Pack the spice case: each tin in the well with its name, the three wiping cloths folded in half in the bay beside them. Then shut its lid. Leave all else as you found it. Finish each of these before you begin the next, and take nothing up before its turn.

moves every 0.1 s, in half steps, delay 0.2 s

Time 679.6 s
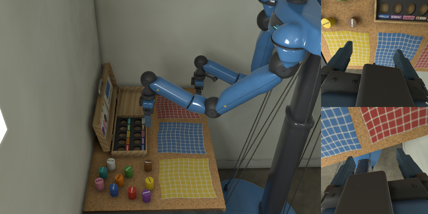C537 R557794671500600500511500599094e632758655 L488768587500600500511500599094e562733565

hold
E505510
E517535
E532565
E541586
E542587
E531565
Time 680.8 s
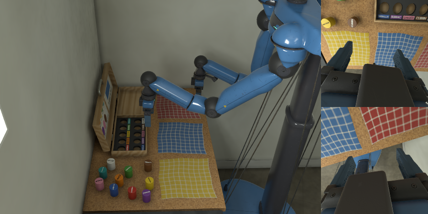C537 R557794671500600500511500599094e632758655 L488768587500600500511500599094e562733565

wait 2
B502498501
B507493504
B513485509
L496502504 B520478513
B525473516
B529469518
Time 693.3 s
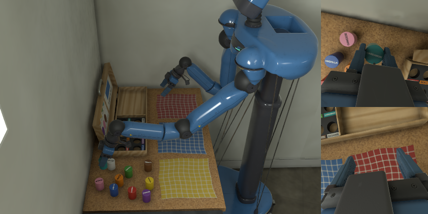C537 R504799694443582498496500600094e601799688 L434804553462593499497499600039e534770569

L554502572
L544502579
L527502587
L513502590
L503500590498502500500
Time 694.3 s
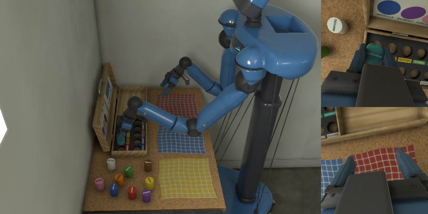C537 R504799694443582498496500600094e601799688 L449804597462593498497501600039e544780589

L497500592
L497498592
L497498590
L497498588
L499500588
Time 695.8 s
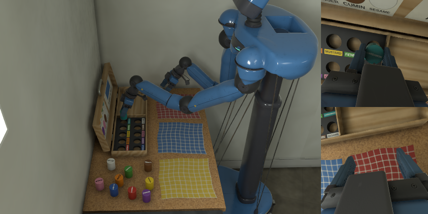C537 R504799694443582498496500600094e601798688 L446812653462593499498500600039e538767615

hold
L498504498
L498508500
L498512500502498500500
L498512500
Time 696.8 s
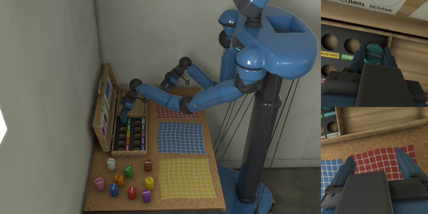C537 R504799694443582498496500600094e601798688 L446816653462593499497500600039e538766614

hold
hold
L500498502
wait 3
L500502500
L500504500
L500508498
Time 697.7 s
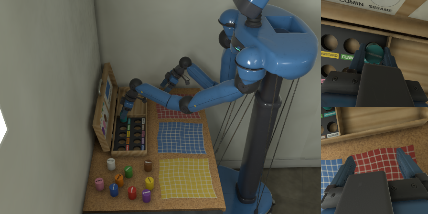C537 R504799694443582498496500600094e601798688 L446816653462593499497499600039e538766615

L500510498
L500512500
L500510500
L502506500
L502506500
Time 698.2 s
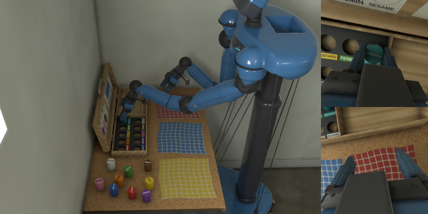C537 R504799694443582498496500600094e601798688 L446819653462593499497499600039e538766615

hold
hold
L500500500500500500510
L500500500500500500508
hold
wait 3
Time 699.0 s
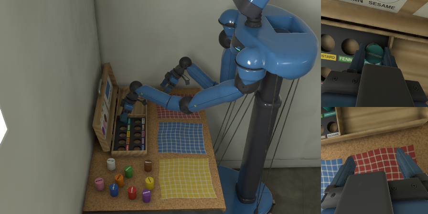C537 R504799694443582498496500600094e601798688 L446820653462593499497499600042e538766615

hold
hold
L500490500
L500478500
L500466498
L502460494
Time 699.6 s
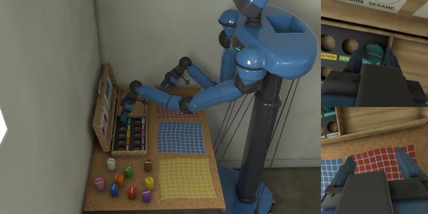C537 R504799694443582498496500600094e601799688 L446818653462593499497499600047e538766615

L505466476
L508476452500500498503
L510488432
L511496418500500500506
L513500410
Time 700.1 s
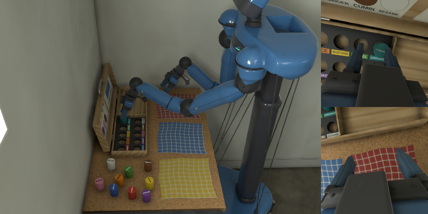C537 R504799694443582498496500600094e601798688 L447810643463593500497499600047e540771609

L513500408
L513500408
L513500408
L513500408
L513500406
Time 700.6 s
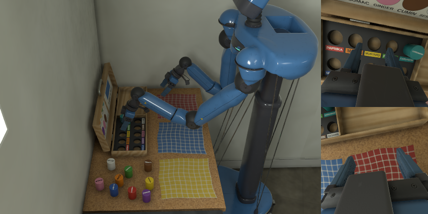C537 R504799694443582498496500600094e601798688 L451810618463593500497499600053e546780597

L515500408
L515500408
L513500408
L513500408
L513500406
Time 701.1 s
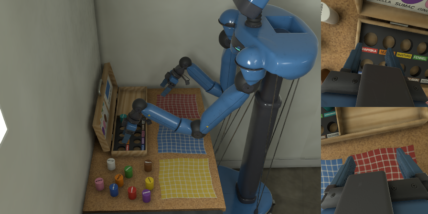C537 R504799694443582498496500600094e601798688 L455810592463593500497499600053e551785585

L513500408
L515500408
L513500408
L513500410
L513502416
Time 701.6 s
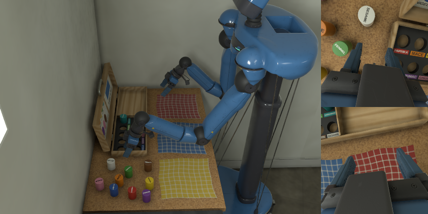C537 R504799694443582498496500600094e601798688 L459810564463593500497499600053e554787575

L510516432
L508532452498500500500
L505540476
L502542494
L500534500
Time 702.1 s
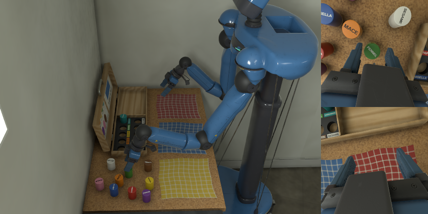C537 R504799694443582498496500600094e601798688 L461817551463593499497500600053e556787570

L500524500
L500512500
hold
hold
L500500500500500500496
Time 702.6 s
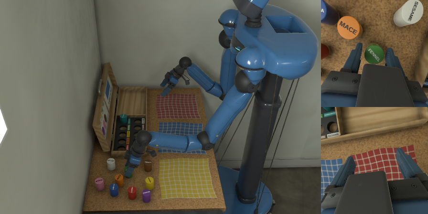C537 R504799694443582498496500600094e601798688 L461822551463593499497500600053e557788570

hold
L500498500500500500496
hold
L500498500500500500496
hold
L502500500500500500496
hold
L500500500
L500500500500500500496
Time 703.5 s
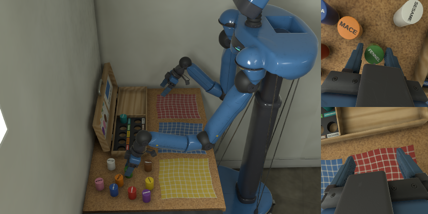C537 R504799694443582498496500600094e601798688 L461822551463593499497500600045e558788570

hold
L500500500500500500496
hold
L500500500500500500496
hold
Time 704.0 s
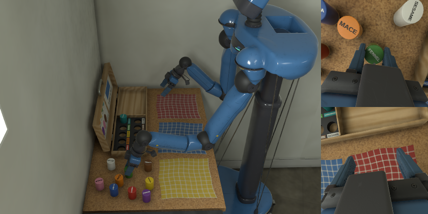C537 R504799694443582498496500600094e601798688 L461822551463593499497500600039e557788570

L500500500500500500496
L500500500500500500505
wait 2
L500490500
L500480500
L500468500
L500458500
L500446500
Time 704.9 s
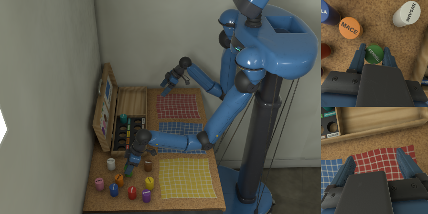C537 R504799694443582498496500600094e601799688 L461818551463593499497500600039e557788570

L500440504
L497448526
L490460552
L488476572500500500500
L487492584
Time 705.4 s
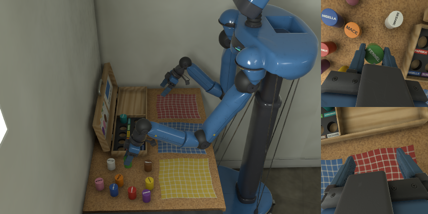C537 R504799694443582498496500600094e601798688 L460804556463593499497500600039e552785571

L485498588
L485500588
L485500588
L485500588
L487498588
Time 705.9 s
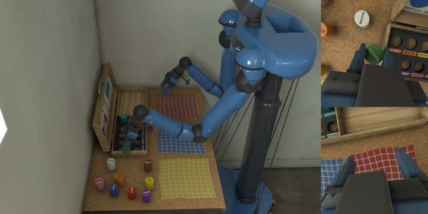C537 R504799694443582498496500600094e601799688 L456804580463593499497500600039e549784581

L487498588
L485498588
L487500588
L487500588
L485498588
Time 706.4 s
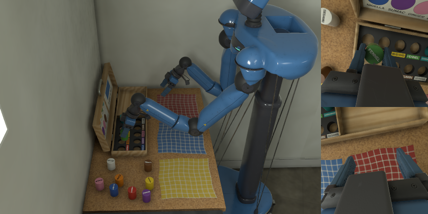C537 R504799694443582498496500600094e601799688 L451804607463593499497500600039e546781591

L485498586
L487498586
L487498586
L487500580
L492516560
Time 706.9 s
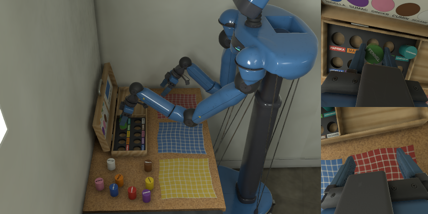C537 R504799694443582498496500600094e601798688 L448804629463593499497500600039e541774603

L495534538
L497542518
L500540504
L502532498
L500522498
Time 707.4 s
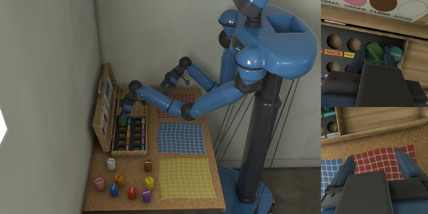C537 R504799694443582498496500600094e601799688 L446813638463593499497500600039e540772607

L500510500
hold
hold
hold
L500502500
L500506500
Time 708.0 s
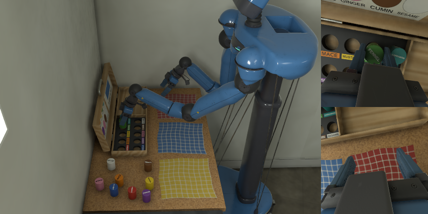C537 R504799694443582498496500600094e601798688 L446815638463593499497500600039e540773607

L500510500
L502512500
L502512500
L500512500
L500510500
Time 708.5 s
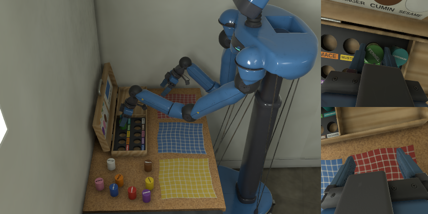C537 R504799694443582498496500600094e601799688 L446818638463593499497500600039e541773607

L500506500
hold
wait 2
L500500500500500500510
L500500500500500500508
hold
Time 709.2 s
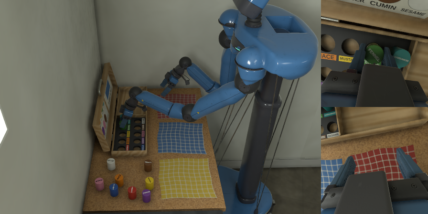C537 R504799694443582498496500600094e601798688 L446820638463593499497500600039e541773607

hold
hold
hold
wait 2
L502490500
L502480500
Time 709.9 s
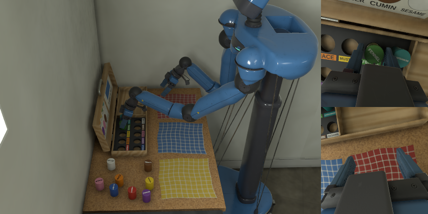C537 R504799694443582498496500600094e601798688 L446820638463593499497500600047e541773607

L500472500
L500464496
L506464484
L513470466
L520484447
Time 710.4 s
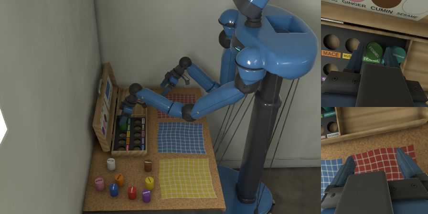C537 R504799694443582498496500600094e601798688 L447812637462593499497500600047e541773606

L526494433500500500504
L530500425
L531500419500500500507
L531502417
L533502417
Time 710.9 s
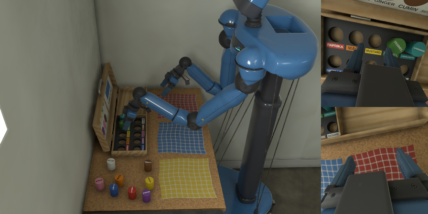C537 R504799694443582498496500600094e601799688 L455810616462593499497500600047e548782596

L533500417
L533500417
L533500417
L533500417
L531500417
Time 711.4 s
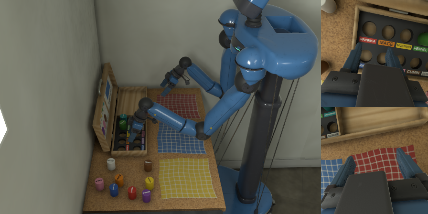C537 R504799694443582498496500600094e601798688 L463810595462593499497500600054e558789586

L531500417
L533500417
L533500417
L533500417
L533500417
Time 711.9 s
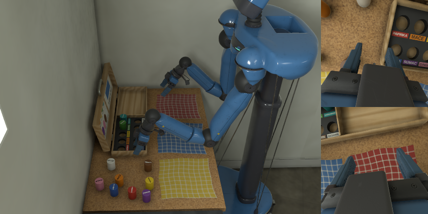C537 R504799694443582498496500600094e601798688 L472810572462593500497499600054e565792578

L531500417
L533500417
L533500417
L533500419
L530500423
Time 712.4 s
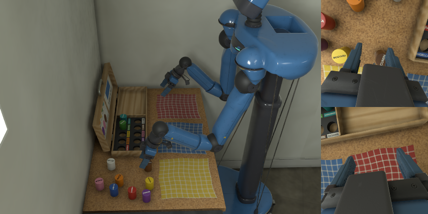C537 R504799694443582498496500600094e601798688 L481810549462593500497499600054e570794571

L526504431
L520520449
L511536468
L506542486
L502538496
